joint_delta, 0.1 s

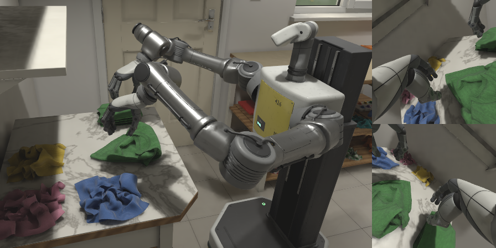R joints 73 69 -40 106 -110 80 -139, 630 -214 937, 14 2 -99, 97 18 14, 39, tips 14 23 134, 25 78 135, 7 79 135, -11 79 132. L joints 88 46 -54 90 -111 74 -141, 674 12 938, 13 -7 -99, -90 41 -14, 39, tips 14 -23 134, 25 -78 135, 6 -78 135, -11 -79 132. Torso joints 478. Base. Camera 780 905 1457, -29 -82 -49, -95 31 5

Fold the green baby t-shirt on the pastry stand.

R499497495516494509522501t500500500i500501500m500500500r500501500 L511465484452481503511499t500500500i500500500m500500500r500500500 B500500500
